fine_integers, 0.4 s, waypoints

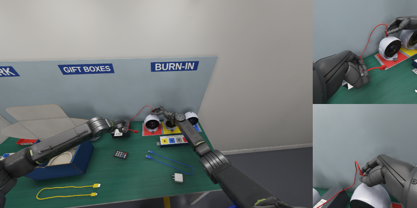R 677 -22 952, 10 94 -32, 97 -2 23, 0, tips 14 32 103, 20 46 105, 2 44 105, -8 35 47, -18 35 43. L 545 145 944, 0 -38 -93, -100 -1 0, 0, tips 15 -32 91, 16 -43 92, 5 -38 54, -8 -35 48, -18 -35 44. Base. Camera 140 -6 1461, 78 -6 -63, -8 -100 0
67732,-2192,95218,-13909,-16045,-12403,0,1386,3242,10348,1967,4570,10540,241,4359,10451,-816,3543,4735,-1831,3511,4273,54515,14465,94375,20181,-20041,3929,0,1484,-3200,9079,1646,-4324,9160,543,-3761,5397,-815,-3504,4815,-1834,-3478,4387,0,0,0

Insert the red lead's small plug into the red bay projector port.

67395,-2231,94716,-14342,-15818,-12653,0,2167,7663,6474,1329,1793,8746,240,1806,8473,-816,3643,4735,-1793,3552,4330,54533,14442,94377,20182,-20040,3926,0,1561,-3723,8808,1706,-3862,8893,544,-3763,5389,-822,-3444,4859,-1787,-3405,4444,0,-4,0
